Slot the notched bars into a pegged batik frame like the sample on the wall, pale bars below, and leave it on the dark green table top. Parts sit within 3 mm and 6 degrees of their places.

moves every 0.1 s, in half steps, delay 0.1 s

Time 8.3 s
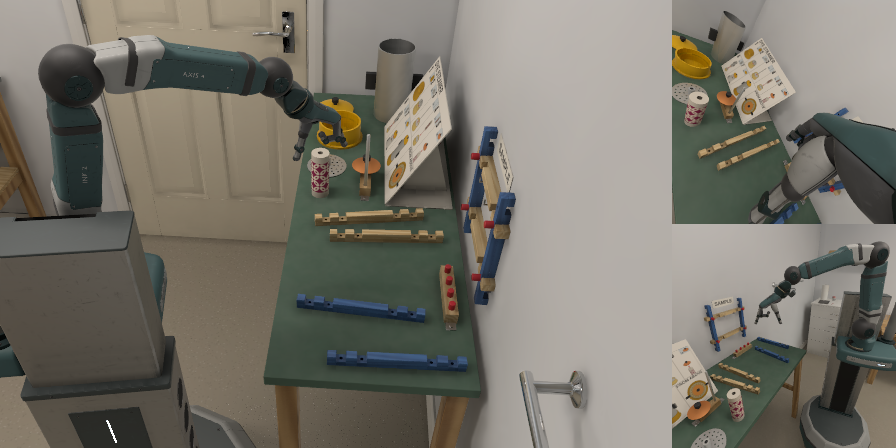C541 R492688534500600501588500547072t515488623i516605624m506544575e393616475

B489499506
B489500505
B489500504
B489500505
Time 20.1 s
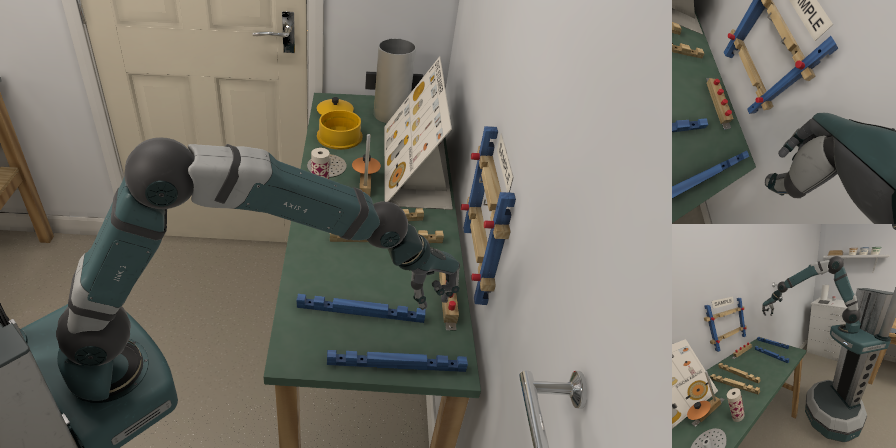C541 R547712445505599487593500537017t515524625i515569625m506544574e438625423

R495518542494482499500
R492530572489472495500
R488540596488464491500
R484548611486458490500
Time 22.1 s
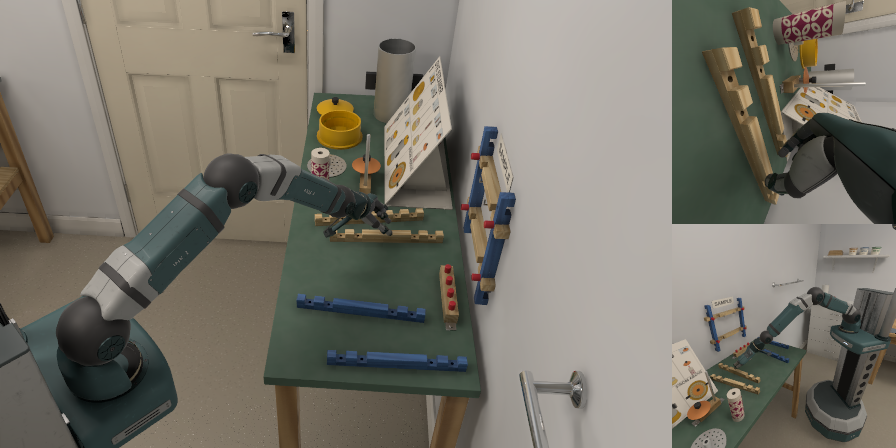C541 R535758552568573498502500600017t515524625i515569625m506544574e453664471

hold
hold
R500500500
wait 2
R500518498
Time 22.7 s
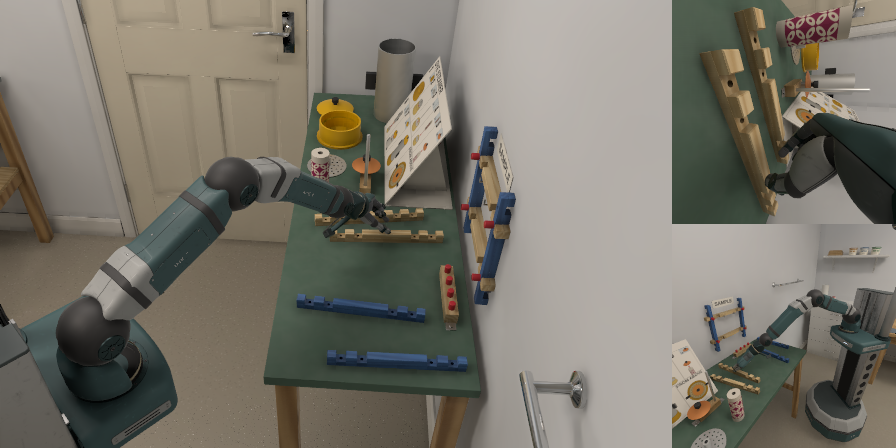C541 R535759554569573499500500600017t515524625i515569625m506544574e453667473

R502536499t500506500i500495500
R502542499
R500538498t500506500i500495500
R500522500t500501500i500499500
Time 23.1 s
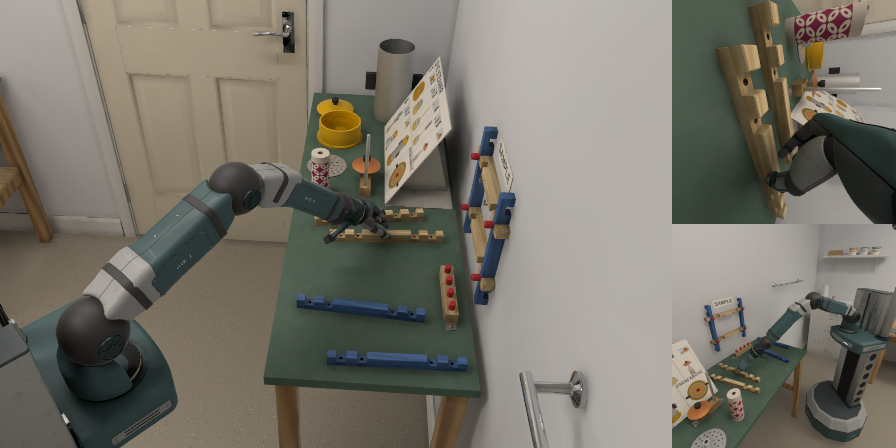C541 R535765554569573499501500600012t515528625i515566626m506544574e454671474

R500508500t500505499i500495499m500500499
Rt501509498i501491498m500500497
Rt501509497i501490497
Rt501509498m500500497
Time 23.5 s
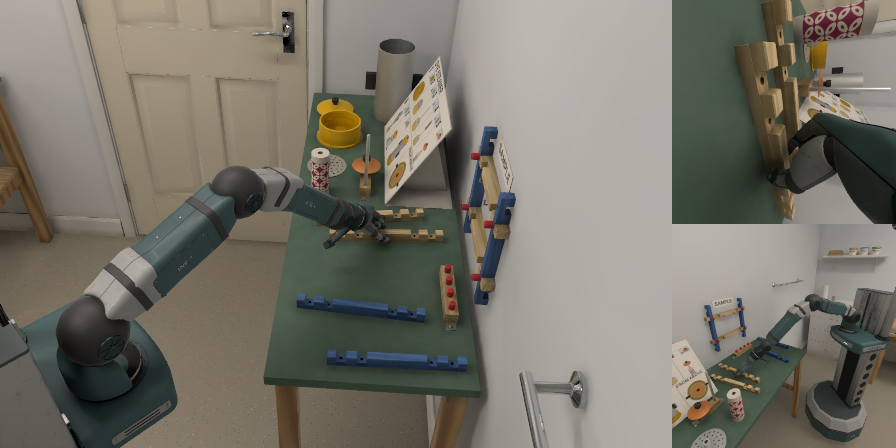C541 R535768554569573499501500600007t515531624i515563625m506544573e454673475

Rm500500497
R500488500m500500497
R500470500m500500497
R499450496501502502500
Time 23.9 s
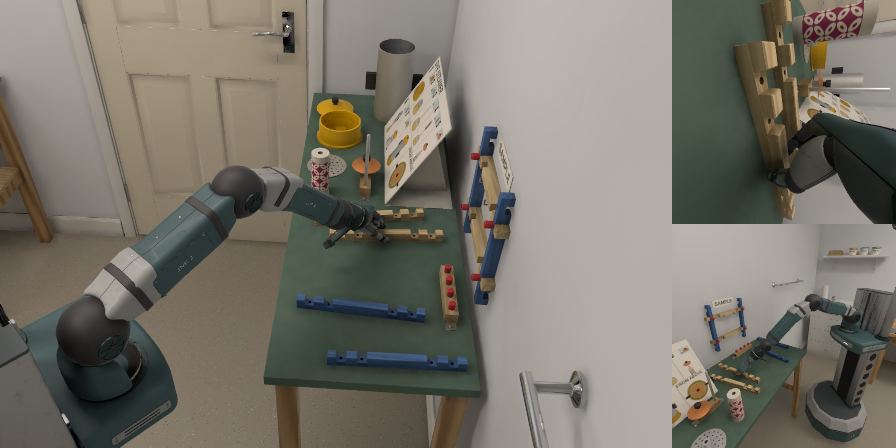C541 R535767554569573499501500600006t515531624i515562625m506544569e454672474

R497436489499506510500t500509497m500500497
R492430482501512519500
R488430472501520527500m500500497
R486450465503524530500
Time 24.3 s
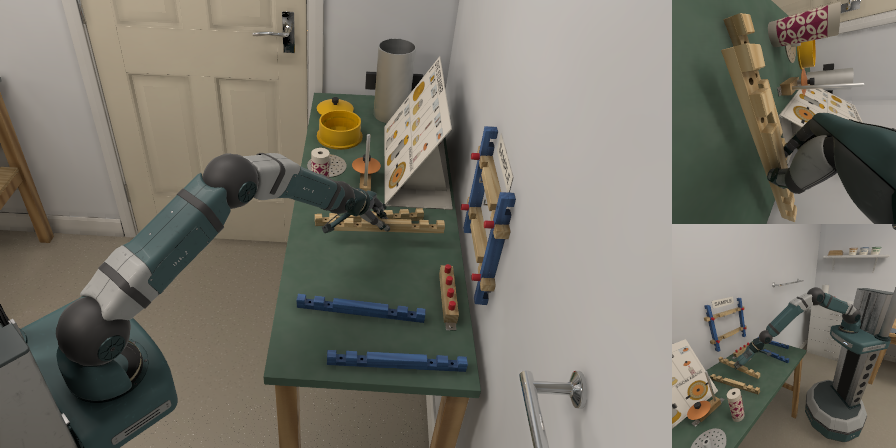C541 R534755552564577497505500600006t515531624i515562625m507544566e452663471

R488480468503524528500m500501498
R491510477503518521500
R495530486501512513500
R496542493
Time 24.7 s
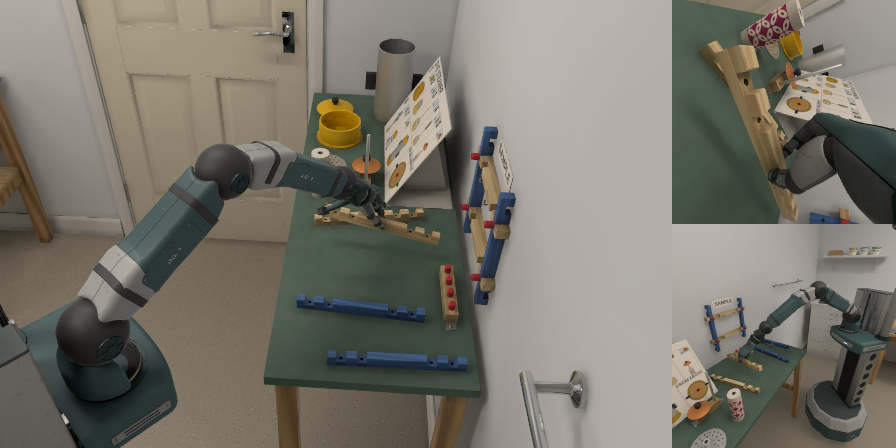C541 R530750546546588490521500598007t515532624i515562625m507545564e450657468

R494548499
R491550502500500502500
R489550503
R491542504502500500500
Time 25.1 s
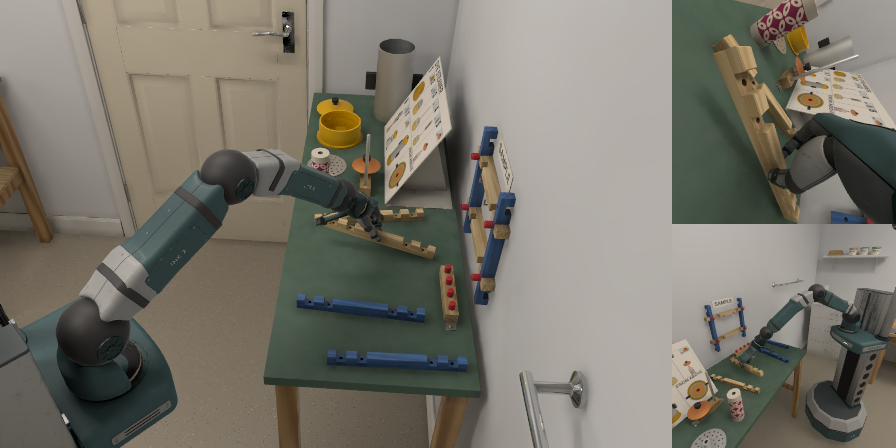C541 R529760545543589489523501597007t515532624i515562625m507545563e452661470

R493534502
R494522500
hold
R498508500
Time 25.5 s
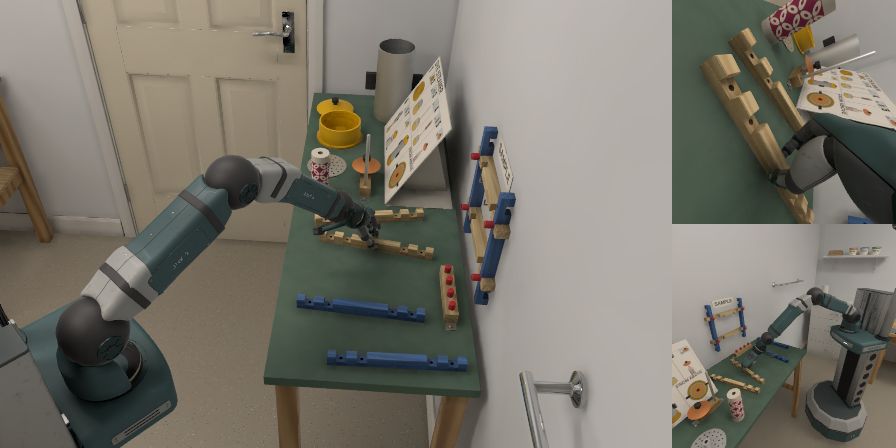C541 R528767545543590490523499597007t514532624i515562625m507545563e453665471

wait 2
Rt502504499i501496499
R500504500t500499500i500499500
Rt500498500i500502500
Rt500496500i500504500
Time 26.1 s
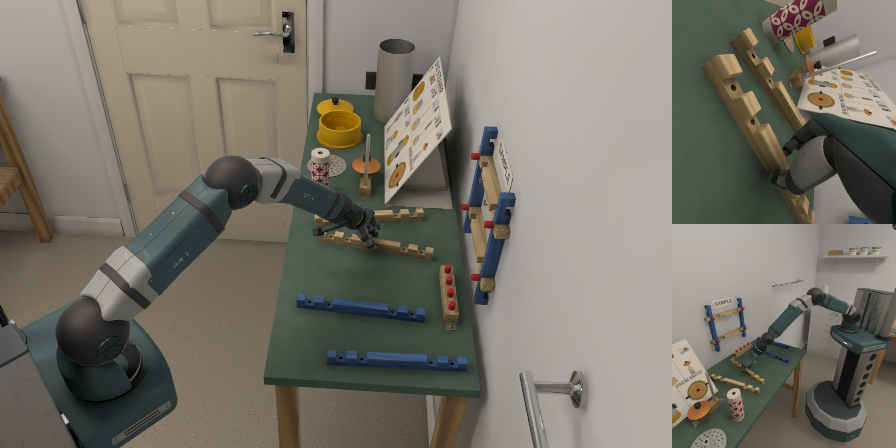C541 R527768545543590490523499597008t514531624i515563625m507545563e453665471

Rt500496500i500504500
Rt500496500m500500501
R500494500t501497500i500502500m500499505
R500478500i500502500m500500506
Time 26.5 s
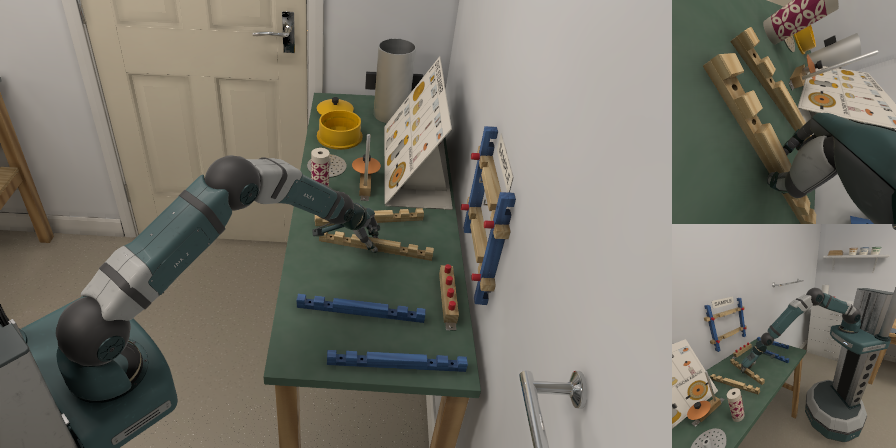C541 R527768545543590490523500597014t513527624i515567625m507545564e453665471

R498462501m500500506
R499456506500498500500m500500502
R499454512499494498500t501499500m500500502
R495454530498486491500m499500502
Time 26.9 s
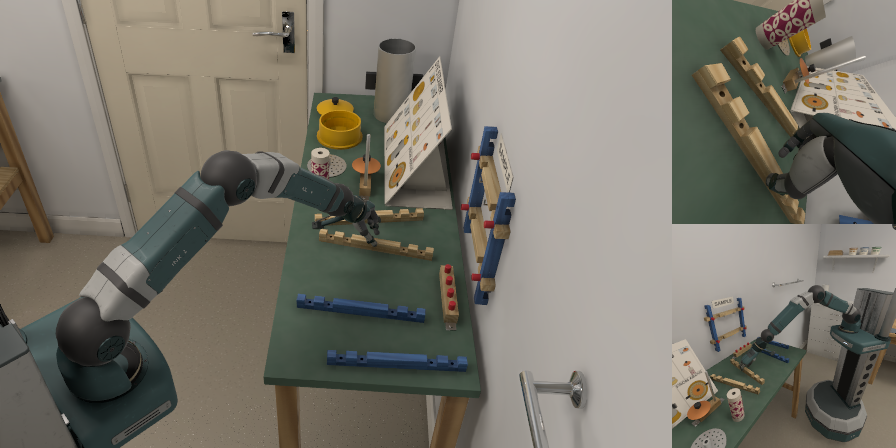C541 R527761546543590490523500597017t514525624i515569625m507544570e452661470

R491452551498478483500
R489466576498472475500m500500502
R487486590499468471500m500500502
R487512583499472473500
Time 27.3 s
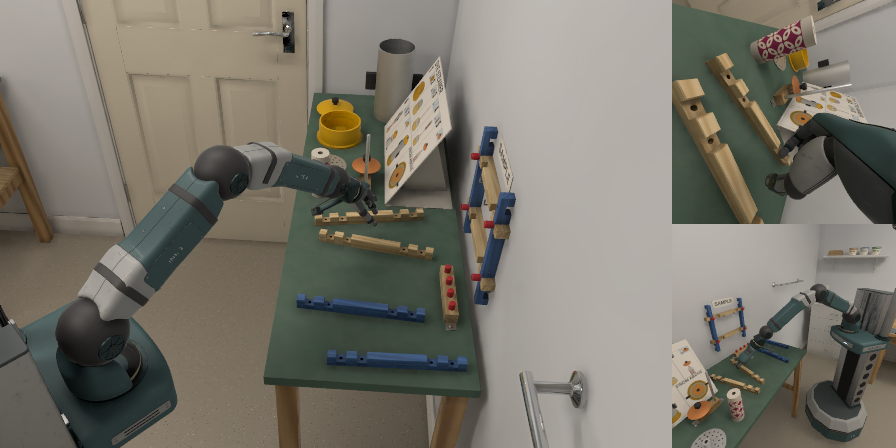C541 R526752557555583496508500600017t515524624i515569625m506544572e449661472

R487532569500478477500
R493540546502486484500m500499501
R495536528502492490500
R497520512m500500501
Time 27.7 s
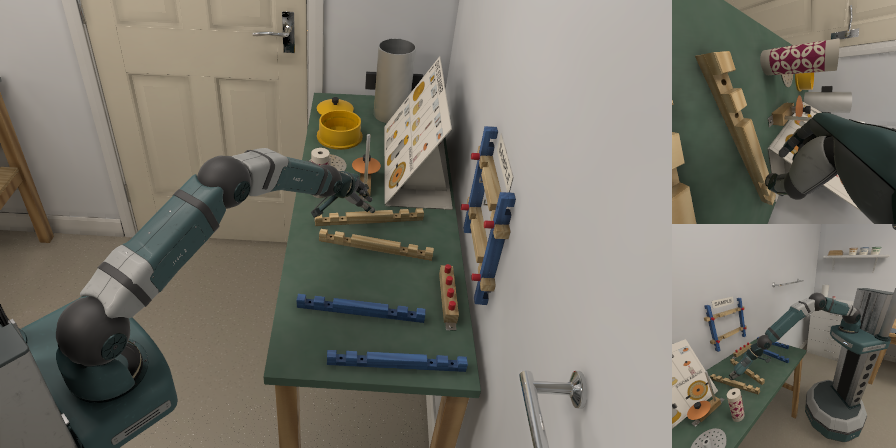C541 R525756572568573505492500600017t515524624i515569625m506544573e448671479

R497508503
hold
hold
hold
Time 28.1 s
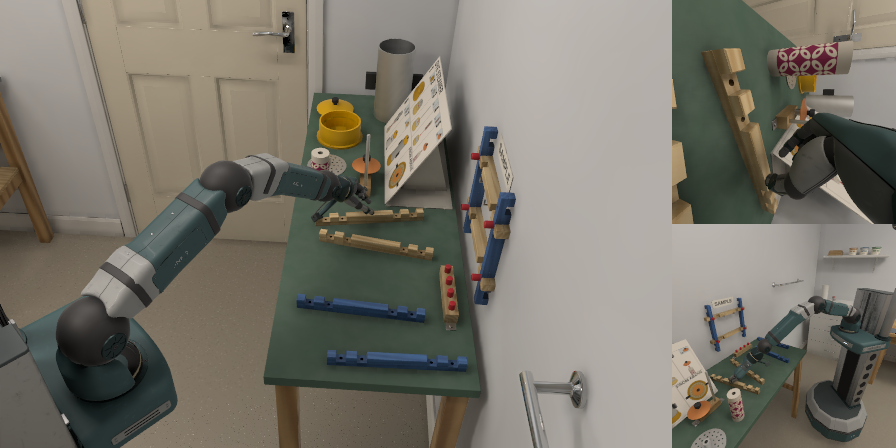C541 R524759573569572507490500600017t515524624i515569625m506544574e448674480

R498518500
R498534500t500504500i500496500
R500542502
R500536500i500496500
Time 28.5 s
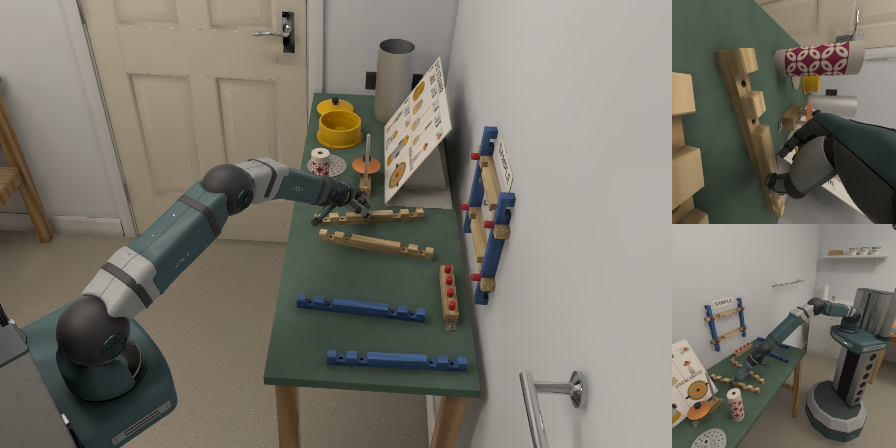C541 R524763573569572507490500600016t515525624i515568625m506544574e448676481

R500522500t500503500i500496500
R500508500i500496500
Rt500503500i500496500
Rt500503500
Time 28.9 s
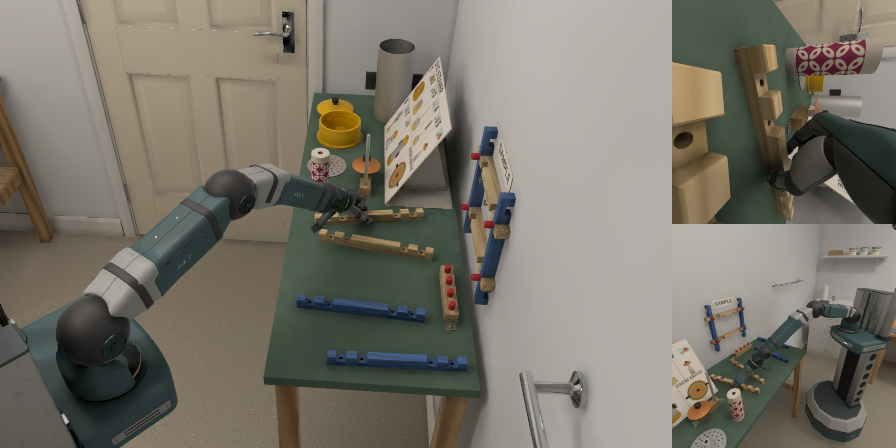C541 R524768573569572507490500600009t515529624i516563625m506544574e449680482

Rt501500500
Rt501504499i501495498m500500498
Rt501508498i501491497m500500497
Rm500500497
Rt500508498m500500497
Rm500500497
Rm500500497
R500496500m500500497
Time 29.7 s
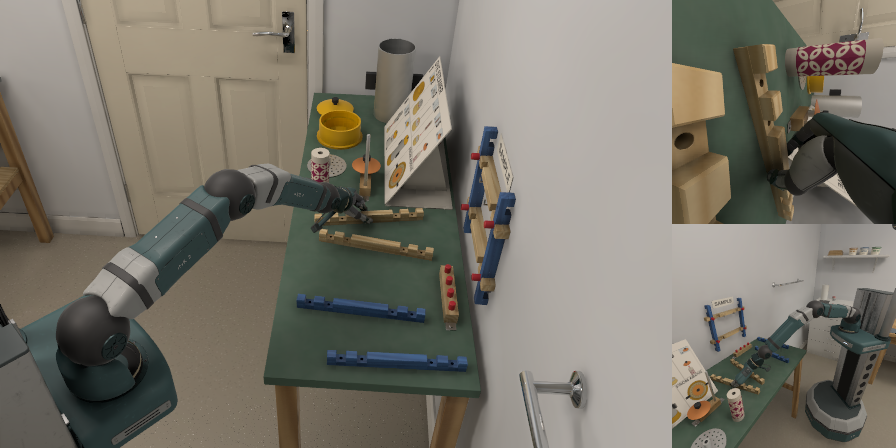C541 R524768573569572507490500600007t515530624i516561625m506544570e449680482

R500480500
R500464498m500500497
R499454487
R499450473500504502500m500500497
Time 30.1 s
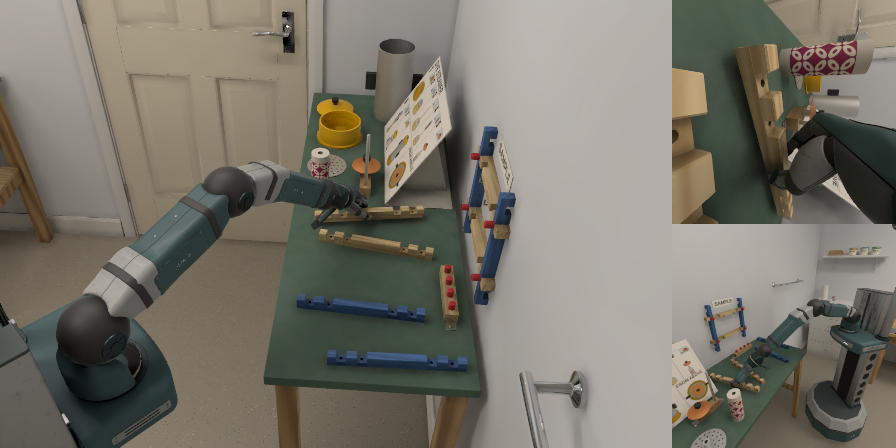C541 R524764573569572507490500600007t515530624i516561625m506544567e449677481

R497440446499508506500
R497434421498510508500m500501498
R497442400500514508500
R496458387500516508500
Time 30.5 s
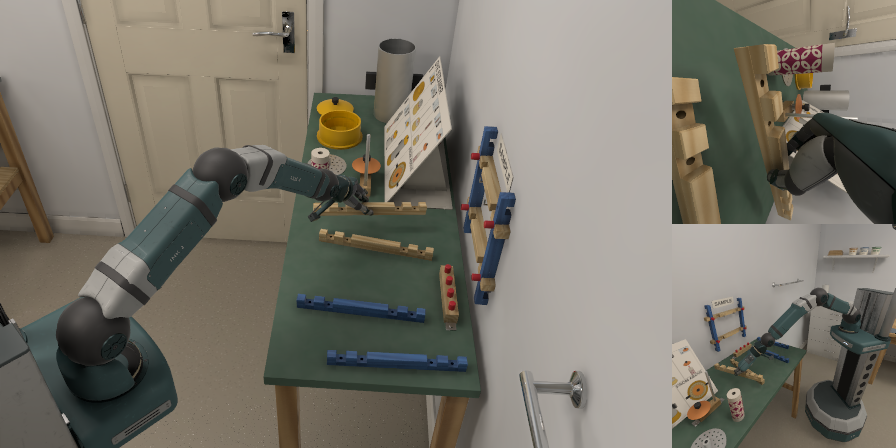C541 R523752563567574504495500600008t515530624i516561625m506545564e447662475

R496472379499518510500
R495480375499518510500
R495492375499520510500
R496504379499520510500
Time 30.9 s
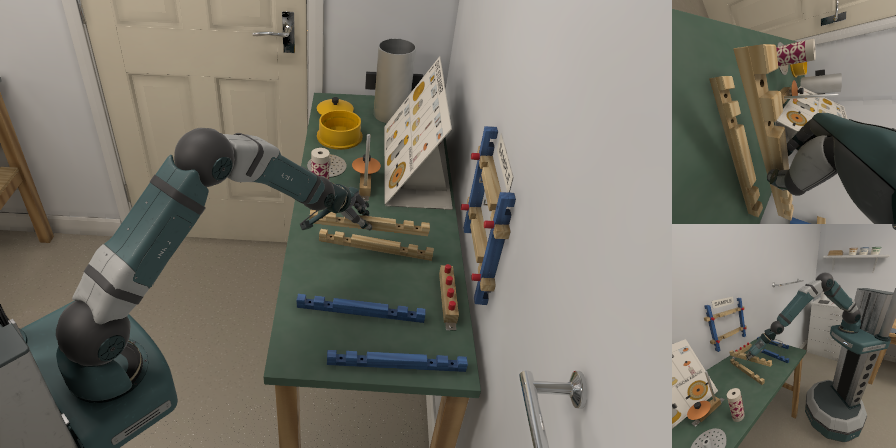C541 R521745538562578496507499600008t515530624i516561625m506545563e443644462

R498528388500520508500
R498546402500518508500
R499550432499512506500
R502544459499508504500
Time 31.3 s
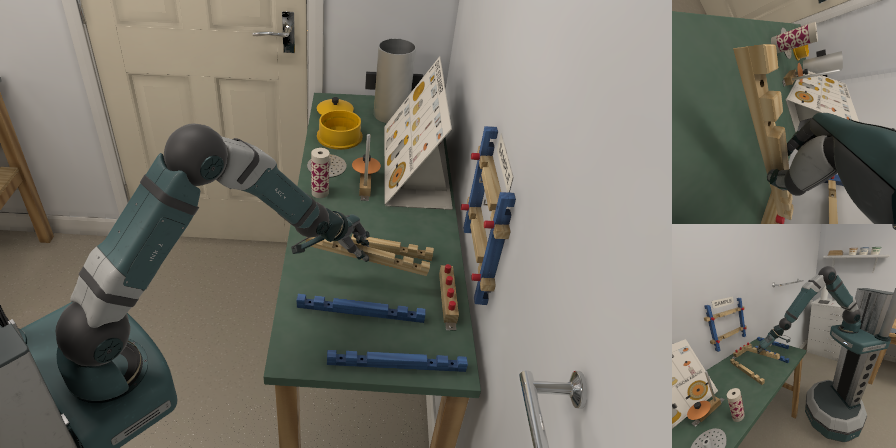C541 R519750514556582489521499598008t515530624i516561625m506545563e443638454

R503540480
R502538492
R500524498
hold
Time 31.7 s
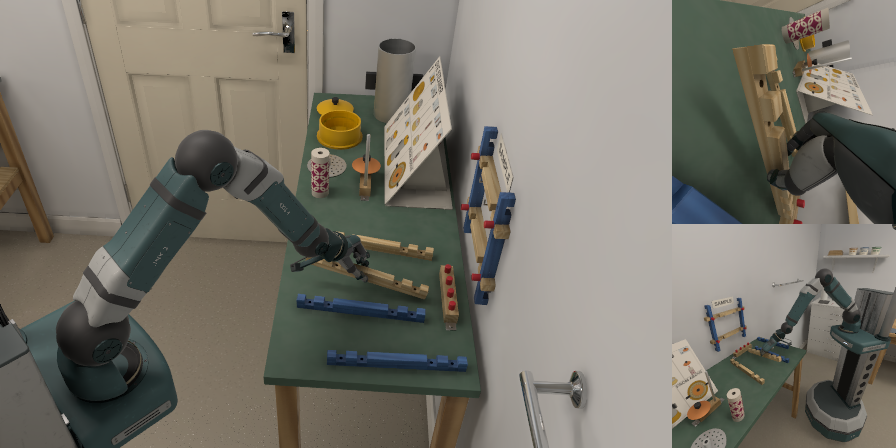C541 R519759509554583486524500597008t515530624i516561625m506545563e447642455

hold
hold
R500500500
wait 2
R498514501
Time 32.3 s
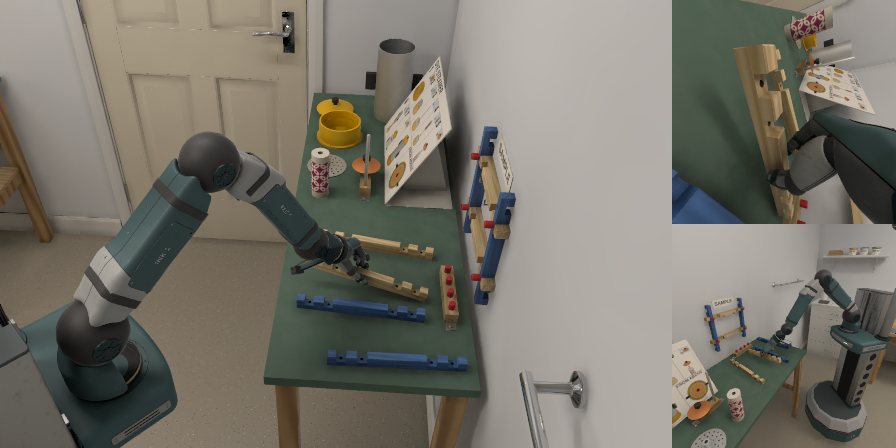C541 R519760509554583486524500597008t515530624i516561625m506545563e448643455

R498530501501502502500
R498536501
R496532501
R496518501
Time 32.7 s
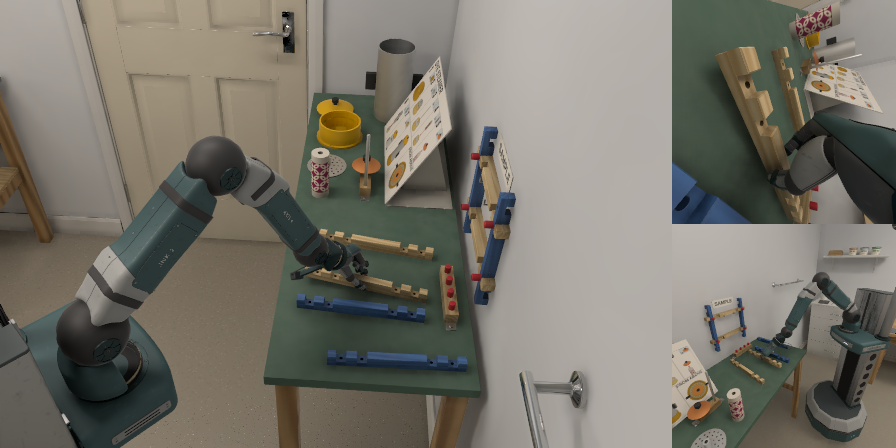C541 R519766509553584486525500597008t515530624i516561625m506545563e450646457

R498506501500500502500
hold
hold
R500498500t501507499i501495499
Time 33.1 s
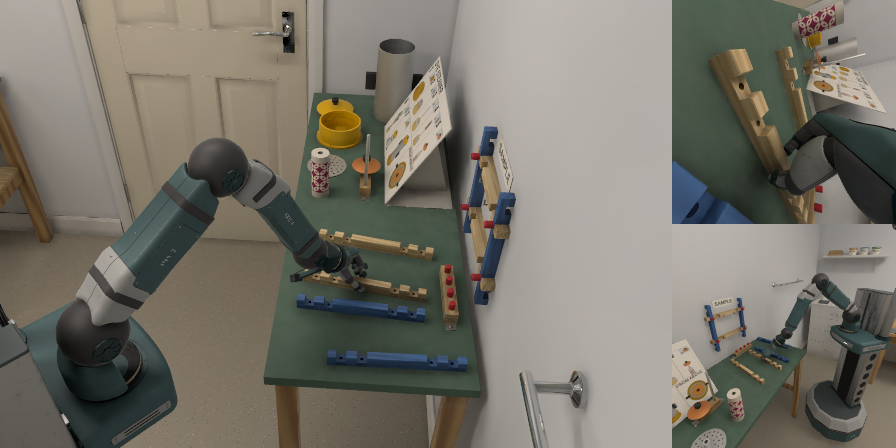C541 R518768509553584486525500597008t515530624i516561625m506545563e451647458

Rt500502500i500498500
Rt500499500i500501500
Rt500496500i500503500
Rt500495500i500504500
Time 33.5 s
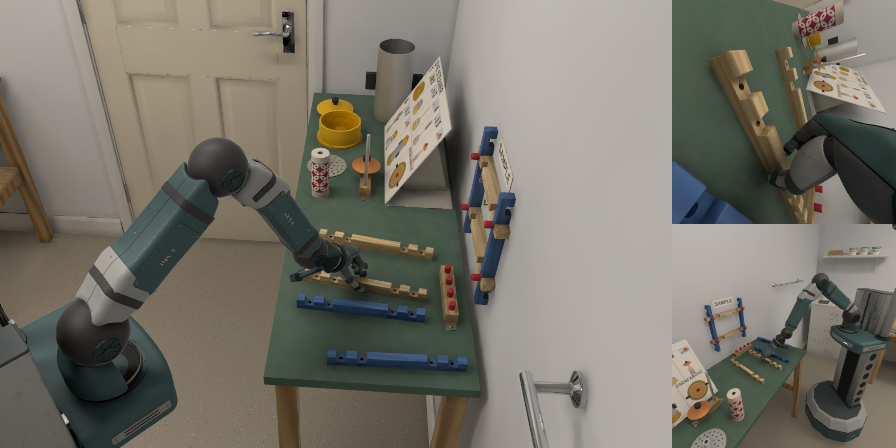C541 R518768509553584486525500597010t515529624i515562625m506545563e450647458

hold
Rt500498500i500504500m500500502
Ri500503500m500497505
R500490500i500503500m500497506
